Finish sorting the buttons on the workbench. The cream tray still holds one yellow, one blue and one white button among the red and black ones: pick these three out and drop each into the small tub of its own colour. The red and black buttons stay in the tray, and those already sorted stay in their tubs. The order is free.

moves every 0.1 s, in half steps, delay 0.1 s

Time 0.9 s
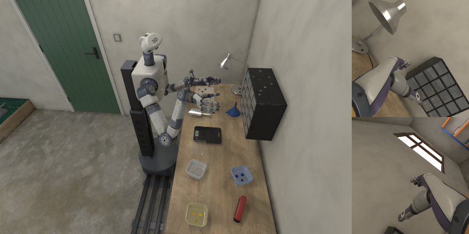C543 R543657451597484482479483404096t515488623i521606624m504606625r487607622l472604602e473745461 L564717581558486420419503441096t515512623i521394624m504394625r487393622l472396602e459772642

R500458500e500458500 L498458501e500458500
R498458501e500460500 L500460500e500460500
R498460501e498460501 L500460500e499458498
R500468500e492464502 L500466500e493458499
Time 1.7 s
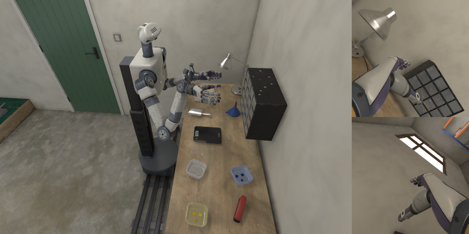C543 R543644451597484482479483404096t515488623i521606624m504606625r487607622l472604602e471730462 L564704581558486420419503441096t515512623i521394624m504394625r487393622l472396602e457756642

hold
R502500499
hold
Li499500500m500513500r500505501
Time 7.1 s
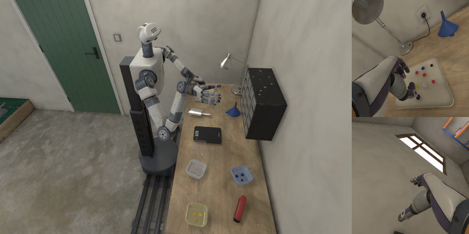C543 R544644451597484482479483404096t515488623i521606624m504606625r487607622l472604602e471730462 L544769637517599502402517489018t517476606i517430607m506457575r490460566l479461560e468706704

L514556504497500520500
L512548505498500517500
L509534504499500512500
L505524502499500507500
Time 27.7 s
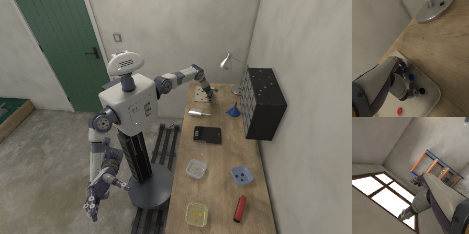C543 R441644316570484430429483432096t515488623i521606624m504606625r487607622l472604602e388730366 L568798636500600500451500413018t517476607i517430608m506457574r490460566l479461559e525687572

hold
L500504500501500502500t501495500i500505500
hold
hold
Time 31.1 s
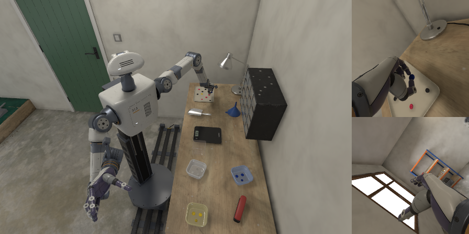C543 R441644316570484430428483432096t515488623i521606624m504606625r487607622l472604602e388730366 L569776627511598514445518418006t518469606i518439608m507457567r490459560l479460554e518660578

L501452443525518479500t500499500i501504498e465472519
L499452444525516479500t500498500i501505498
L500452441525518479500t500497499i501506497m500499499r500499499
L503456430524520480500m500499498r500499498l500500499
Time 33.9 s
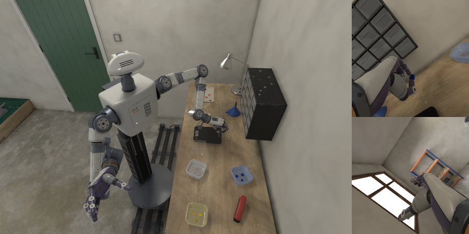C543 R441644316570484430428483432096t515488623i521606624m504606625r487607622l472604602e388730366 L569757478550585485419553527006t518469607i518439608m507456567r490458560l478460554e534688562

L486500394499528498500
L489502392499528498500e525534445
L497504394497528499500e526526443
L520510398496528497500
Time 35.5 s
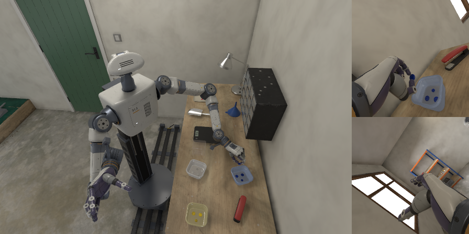C543 R441644316570484430429483432096t515488623i521606624m504606625r487607622l472604602e388730366 L586766422540581457445558560006t518469607i518439608m507456566r490458558l479459553e544704531

L504510495
L509520491501500502500
L516534482502500504500
L521544475504500503500
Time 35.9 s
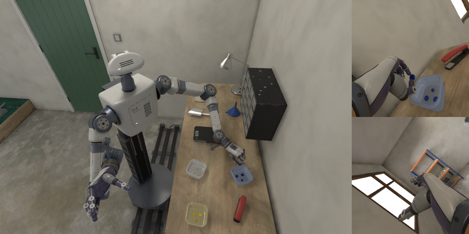C543 R441644316570484430429483432096t515488623i521606624m504606625r487607622l472604602e388730366 L587768421539582457445558560006t518469607i518439608m507456567r490459560l479460554e544705530

L522548474504500503500
L521548475504500503500
L515546481e493522463
L511540487
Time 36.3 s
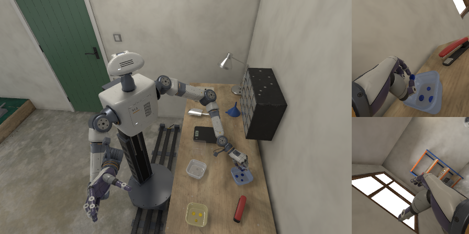C543 R441644316570485430428483432096t515488623i521606624m504606625r487607622l472604602e388730366 L591778416537583459444555562006t518469607i518439608m507456567r490459560l479460554e543711521

L510532493
L504526495i500503499m500500501
L503514496t500499500i500501500
Lt500501500i500499500m500500499
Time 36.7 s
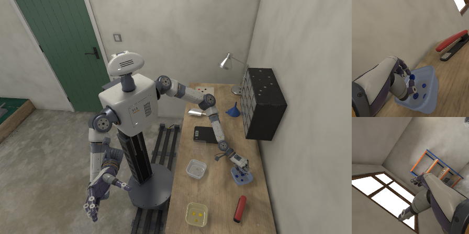C543 R441644316570484430428483432096t515488623i521606624m504606625r487607622l472604602e388730366 L593785414537584460444555562006t518469607i518439608m507456567r490459560l479460554e541715516

Lt500504501i500497500m500500499
Lt500506501i500494500
L500500500501500502500t499507500i499491499m500501504r500500502l500500502
Lm500501505
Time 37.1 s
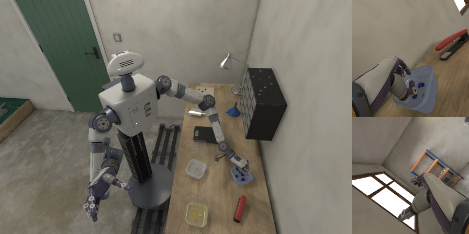C543 R441644316570484430429483432096t515488623i521606624m504606625r487607622l472604602e388730366 L593786414537584460444555562011t518472608i518436608m507456567r490459560l479460554e540716516

Lt499502499m500500506
Lt500500499r500500502l500500502
Lr500500502
Lm500500501r500500502l500500502
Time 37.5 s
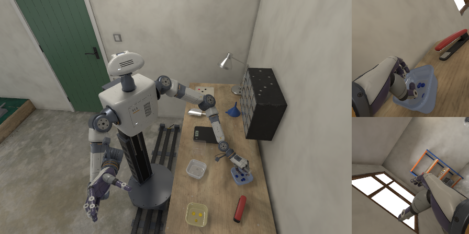C543 R441644316570484430429483432096t515488623i521606624m504606625r487607622l472604602e388730366 L593786414536584460443554562019t517477607i517429607m507456573r490459564l478460558e541716515

Lr500500502
hold
L500498500r500501501l500501501
L500488500r500501501
L500472500l501501501
L499454503
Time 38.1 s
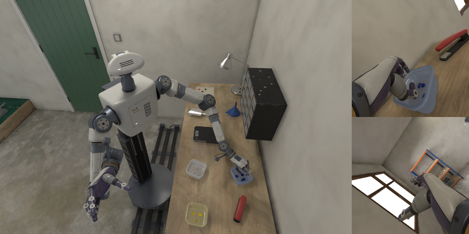C543 R441644316570484430429483432096t515488623i521606624m504606625r487607622l472604602e388730366 L593785414537584460443554562019t517477607i517429607m507456574r490459565l478461559e541715516

L494438506500498500500
L479428516500496500500e520450537
L460426531500494500500e516448550
L440440549500490500500e506460561
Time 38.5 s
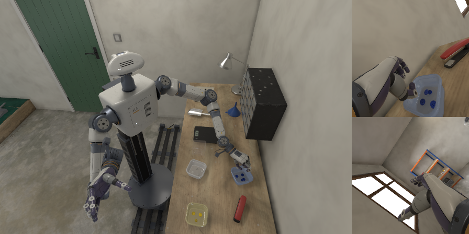C543 R441644316570484430429483432096t515488623i521606624m504606625r487607622l472604602e388730366 L590770416538584461442554561019t517477607i517429607m507456574r490460566l479461560e545704525

L425458559500488500500e497474561
L417468565500486500500e491482559
L419472569500484500500e489484556
L431476578501482502500
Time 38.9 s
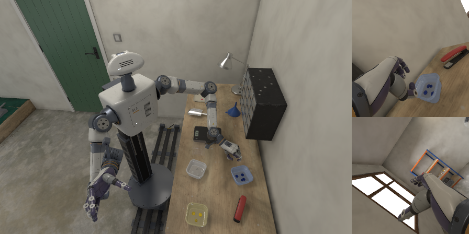C543 R441644316570484430429483432096t515488623i521606624m504606625r487607622l472604602e388730366 L576762427541584464437555556019t517477607i517429607m507456574r490460566l479461560e544700535

L448482589501480502500
L478488598500478500500
L501494606501476502500
L513500609501474502500
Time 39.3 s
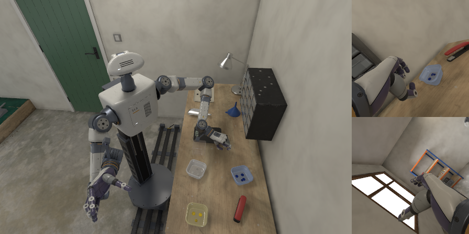C543 R441644316570484430429483432096t515488623i521606624m504606625r487607622l472604602e388730366 L565757446545584470430554546019t517477607i517429607m507456574r490460566l479461560e540697547

L516502610501472502500
L517502607501472502500
L516500605500472500500
L517500607502472499500
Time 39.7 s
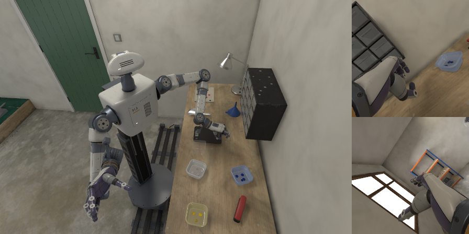C543 R441644316570484430429483432096t515488623i521606624m504606625r487607622l472604602e388730366 L569757473549585481420553529019t517477607i517429607m507456574r490460566l479461560e534687562

L516500605503472501500
L518500609501470502500
L517500607500470500500
L512502607500470500500
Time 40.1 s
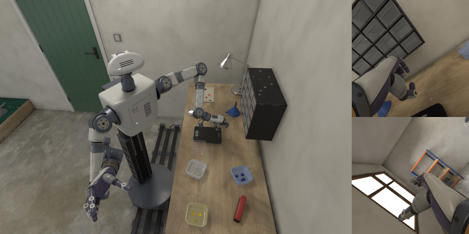C543 R441644316570484430429483432096t515488623i521606624m504606625r487607622l472604602e388730366 L572757497552585492416553512019t517477607i517429607m507456574r490460566l479461560e528678570

L508502607500468500500
L498500606502468499500
L489500606502470499500
L485500606500470500500e474468523
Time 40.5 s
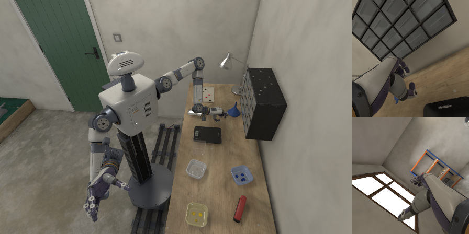C543 R441644316570484430429483432096t515488623i521606624m504606625r487607622l472604602e388730366 L573757520553585505416553492019t517477607i517429607m507456574r490460566l479461560e524670575

L483500607500470500500
L483498607500470500500
L480500606503470501500
L480500606503470501500
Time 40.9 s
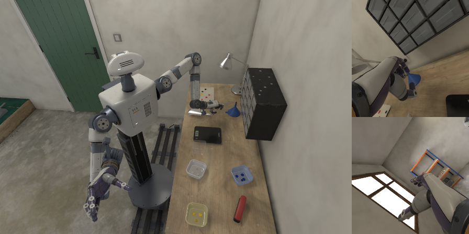C543 R441644316570484430429483432096t515488623i521606624m504606625r487607622l472604602e388730366 L569757544550585516419553474019t517477607i517429607m507456574r490460566l479461560e518663578

L483500607502472499500
L483500607500472500500
L482500605500472500500
L480500606502474499500
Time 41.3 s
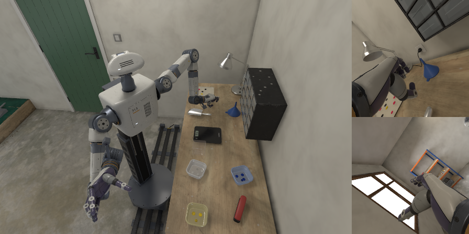C543 R441644316570484430429483432096t515488623i521606624m504606625r487607622l472604602e388730366 L564757567546585526427553458019t517477607i517429607m507456574r490460566l479461560e514657580

L481500608504474498500
L481500608502476499500
L482500605502478499500
L483500607502478499500
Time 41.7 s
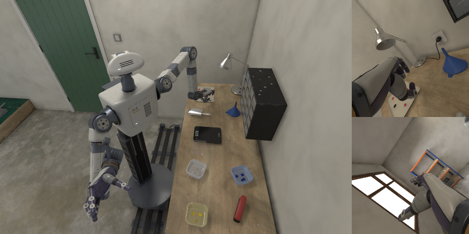C543 R441644316570484430429483432096t515488623i521606624m504606625r487607622l472604602e388730366 L560757591542584535436554446019t517477607i517429607m507456574r490460566l479461560e512653581

L483502607502478499500
L482508605497482504500
L482516605491486509500e476500515
L485528602484492516500e461502524
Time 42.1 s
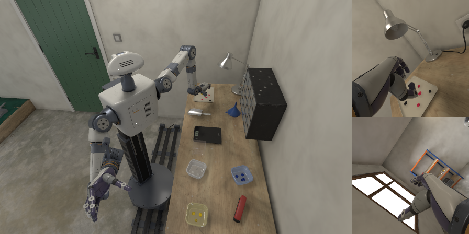C543 R441644316570484430429483432096t515488623i521606624m504606625r487607622l472604602e388730366 L556758611536584540443554438019t517477607i517429607m507456574r490460566l479461560e511652581

L486540592475496521500e457510526
L488546586472498524500e461516524
L489544581472500524500e467526523
L492542568476502522500e474534519
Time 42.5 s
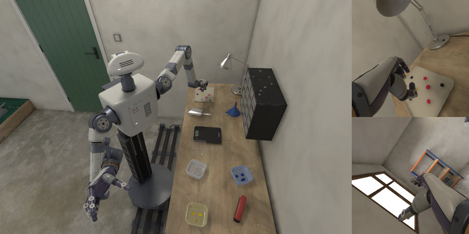C543 R441644316570484430429483432096t515488623i521606624m504606625r487607622l472604602e388730366 L553767632523594527440535428019t517477607i517429607m507456574r490460566l479461560e503654586

L492538557481500519500e476542518
L493534549484500516500e462552523
L495524537490500510500e447550524
L496518518494500506500e451544519
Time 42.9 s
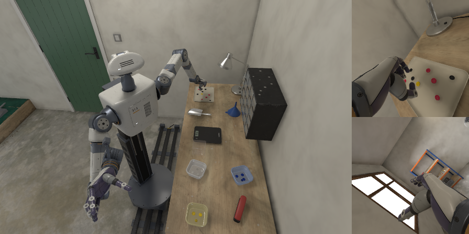C543 R441644316570484430429483432096t515488623i521606624m504606625r487607622l472604602e388730366 L550775644509599511436514424019t517477607i517429607m507456574r490460566l479461560e495664591

L497516511496500505500e467534511
L499514510496500505500e481530508
L499514512496500505500e472536506
L500516513496500505500e472544506
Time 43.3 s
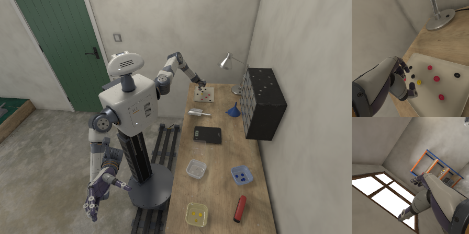C543 R441644316570485430429483432096t515488623i521606624m504606625r487607622l472604602e388730366 L550779648505600506436508424019t517477607i517429607m507456574r490460566l479461560e486674594

L497516515494502506500e477544503
L497518515495502507500e484544500
L498520513494502506500e487546498
L501514506e496528497
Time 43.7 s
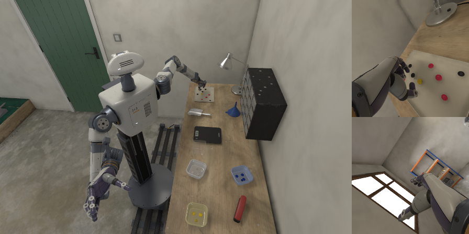C543 R441644316570484430429483432096t515488623i521606624m504606625r487607622l472604602e388730366 L549783651502600502436503423019t517477607i517429607m507456574r490460566l479461560e483681594

hold
L500500500501500502500
hold
hold
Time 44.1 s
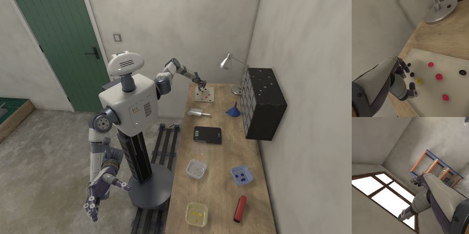C543 R441644316570484430429483432096t515488623i521606624m504606625r487607622l472604602e388730366 L549784651500600500435500424019t517477607i517429607m507456574r490460566l479461560e482684594

L499510503e492518498
L498524501e489540497
L498540501e488558491
L500548500e494568485
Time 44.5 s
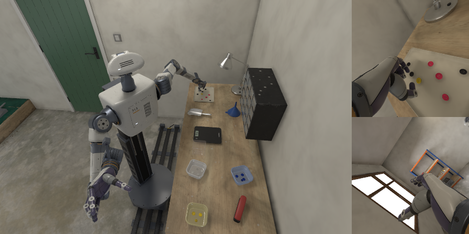C543 R441644316570484430429483432096t515488623i521606624m504606625r487607622l472604602e388730366 L549787651500600500435500424019t517477607i517429607m507456574r490460566l479461560e481688593

L500546500e497564481
L500536500e497552481
L498526501500500500500e499540485
L498520501e502528487
